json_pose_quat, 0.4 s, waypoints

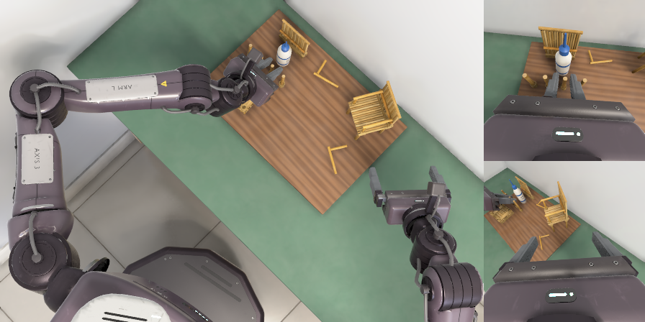R 582 -223 186, 63 44 -64, 57 -82 -1, 110. L 671 136 57, 75 -15 -64, -19 -98 0, 22. Base. Camera 234 -62 1330, 17 10 -98, 55 -84 0
{"right": {"position": [0.582, -0.223, 0.186], "rotation": [0.128, -0.866, -0.270, -0.401], "gripper": 0.110}, "left": {"position": [0.671, 0.136, 0.057], "rotation": [0.039, 0.902, -0.088, 0.421], "gripper": 0.022}, "base": [0.000, 0.000, 0.000]}

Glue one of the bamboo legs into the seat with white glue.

{"right": {"gripper": 0.070}, "left": {"gripper": 0.000}}
